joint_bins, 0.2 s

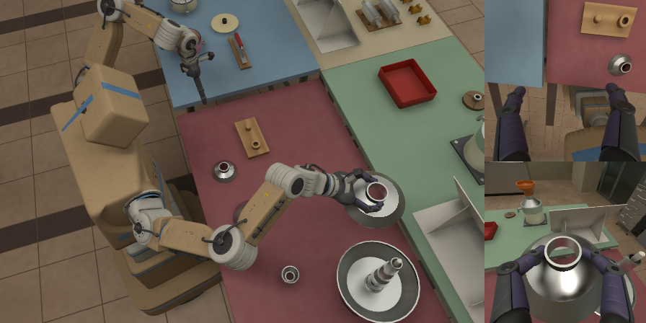R joints 140 50 -115 80 -66 -21 -134, 608 -515 1150, 81 -37 -46, -42 -91 0, 50, tips 0 -37 146, 0 29 146. L joints 146 19 -116 102 -73 45 -103, 374 186 1007, 2 0 -100, -3 -100 0, 126, tips 0 75 146, 0 -74 147. Torso joints 380. Base. Camera 98 -764 2153, 21 45 -87, 88 -47 -3

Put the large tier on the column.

135 132 126 107 126 132 110 71 128 128 128 128 128 128 128 128 128 128 128 128 128 255 128 128 128 128 128 128 128 128 128 128
